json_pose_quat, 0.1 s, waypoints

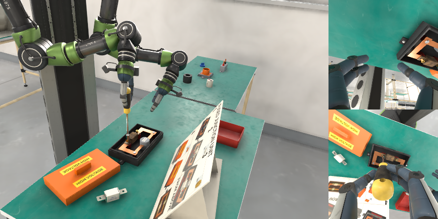R 341 127 230, 0 -1 -100, -85 53 0, 22, tips 0 -21 145, 12 16 146, -12 19 145. L 217 312 102, -26 -31 -91, 78 -63 0, 60, tips 0 39 137, 12 -38 139, -12 -38 139. Base. Camera 1154 -188 685, -75 44 -49, 48 87 6
{"right": {"position": [0.341, 0.127, 0.230], "rotation": [0.003, 0.484, -0.875, 0.002], "gripper": 0.022, "thumb": [0.000, -0.021, 0.145], "index": [0.012, 0.016, 0.146], "middle": [-0.012, 0.019, 0.145]}, "left": {"position": [0.217, 0.312, 0.102], "rotation": [0.088, 0.883, 0.421, -0.188], "gripper": 0.060, "thumb": [0.000, 0.039, 0.137], "index": [0.012, -0.038, 0.139], "middle": [-0.012, -0.038, 0.139]}, "base": [0.000, 0.000, 0.000]}

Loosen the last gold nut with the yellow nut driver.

{"right": {"position": [0.342, 0.128, 0.224], "rotation": [0.005, 0.598, -0.801, 0.006], "gripper": 0.008, "thumb": [0.000, 0.005, 0.134], "index": [0.012, -0.005, 0.137], "middle": [-0.012, -0.005, 0.134]}, "left": {"rotation": [0.088, 0.884, 0.418, -0.187], "gripper": 0.059, "middle": [-0.012, -0.037, 0.139]}}
